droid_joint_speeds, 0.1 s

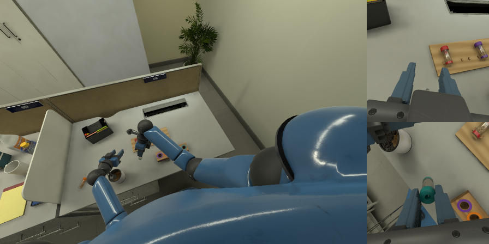R joints -33 20 85 22 -99 159, 447 124 183, -13 37 -92, 83 -46 -30, 26. L joints 23 -9 99 41 -53 -54, 522 274 135, 76 -25 -60, -30 -95 2, 42. Torso joints 758. Base. Camera 97 -23 923, 53 -19 -83, -33 -94 0

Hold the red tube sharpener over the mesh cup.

[0.32, -0.30, 0.55, -0.26, -0.36, 0.13, 0.81, -1.02, 0.30, -0.21, -1.70, 0.01, 2.26, 0.55, 0.000, 0.000, 0.000, 0.00]
